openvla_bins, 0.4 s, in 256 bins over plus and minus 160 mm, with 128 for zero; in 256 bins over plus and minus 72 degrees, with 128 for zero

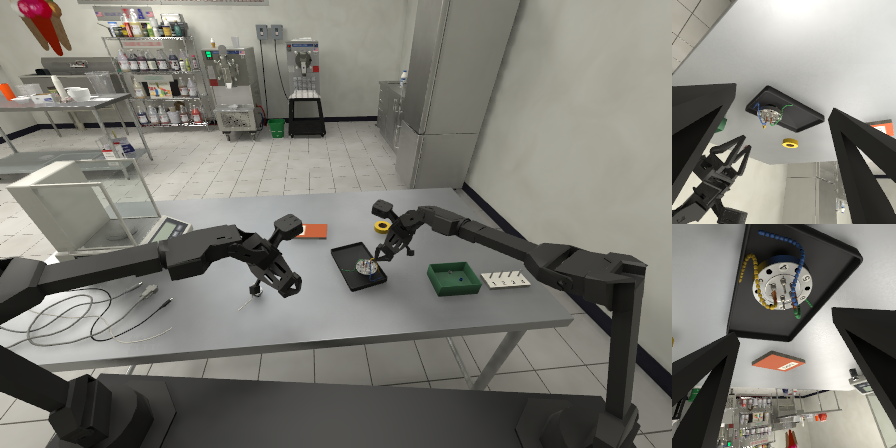R 139 83 810, -42 53 73, -55 49 -67, 66. L -110 133 625, 36 51 78, -68 -43 59, 66. Camera 663, 0 -81 -58

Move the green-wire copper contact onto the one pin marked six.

done
